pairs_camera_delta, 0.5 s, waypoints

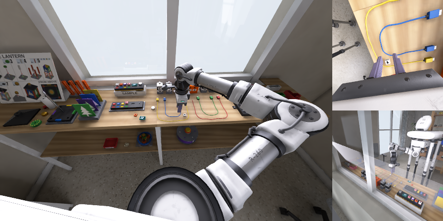R 74 -14 640, -1 67 74, -5 -74 67, 29. Base. Camera 525, 0 -67 -74

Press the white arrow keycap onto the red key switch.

position x=+40 y=+10 z=-3 rotation rx=-0.2 ry=+0.2 rz=-0.2
